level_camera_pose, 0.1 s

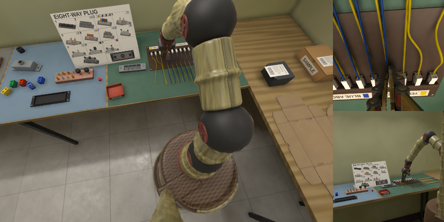R -10 705 742, -7 88 47, -99 0 -16, 1. Base. Camera 736, 0 91 42, 100 0 0
R498676435493588547401500484001 B500500500

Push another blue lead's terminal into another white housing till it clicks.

R497677435493589546401500484005
